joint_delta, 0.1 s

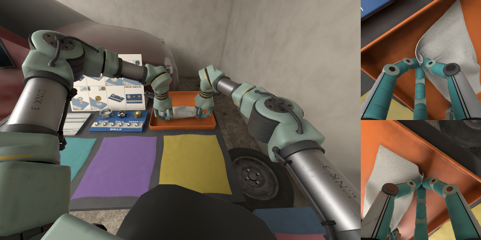R joints 92 -13 -98 34 -114 90 0, 656 90 28, 20 7 -98, -92 -33 -21, 4, tips 0 -9 147, 8 6 147, -8 6 148. L joints -65 145 47 92 -99 68 52, 584 267 28, 19 7 -98, 92 33 21, 4, tips 0 10 147, 8 -7 147, -8 -6 148. Torso joints 241. Base. Head 18 42. Camera 107 28 483, 70 23 -67, 31 -95 0

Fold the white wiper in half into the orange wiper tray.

R500500500500500500500498t500497498i502500499m498500499 L500499500501500500501496t500496498i499503499m501502499 B500500500
